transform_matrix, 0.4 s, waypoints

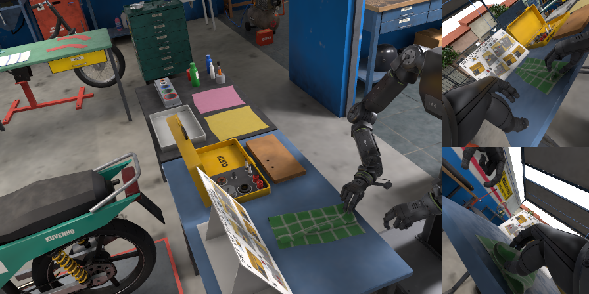R 511 28 30, 60 30 -75, 67 33 67, 25, tips 13 21 105, 20 58 105, 5 58 105, -8 34 56, -18 33 50. L 477 202 106, 13 -14 -98, -90 40 -17, 40, tips 12 -13 105, 20 -66 105, 5 -65 105, -8 -34 55, -18 -33 50. Base. Camera 1155 768 993, -23 -79 -57, -93 35 -12
right matrix: -0.440 0.670 0.597 0.511 0.898 0.327 0.295 0.028 0.003 0.666 -0.746 0.030; gripper: 0.025; thumb: 0.013 0.021 0.105; index: 0.020 0.058 0.105; middle: 0.005 0.058 0.105; ring: -0.008 0.034 0.056; little: -0.018 0.033 0.050
left matrix: -0.416 -0.900 0.130 0.477 -0.906 0.399 -0.138 0.202 0.072 -0.175 -0.982 0.106; gripper: 0.040; thumb: 0.012 -0.013 0.105; index: 0.020 -0.066 0.105; middle: 0.005 -0.065 0.105; ring: -0.008 -0.034 0.055; little: -0.018 -0.033 0.050
base: 0.000 0.000 0.000

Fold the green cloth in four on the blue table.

right matrix: -0.440 0.670 0.598 0.512 0.898 0.327 0.294 0.028 0.002 0.666 -0.746 0.029; gripper: 0.016; thumb: 0.013 0.027 0.105; index: 0.020 0.053 0.105; middle: 0.005 0.053 0.105; little: -0.018 0.033 0.051
left matrix: -0.416 -0.900 0.130 0.477 -0.906 0.400 -0.137 0.203 0.072 -0.175 -0.982 0.106; middle: 0.005 -0.066 0.105; little: -0.017 -0.033 0.050
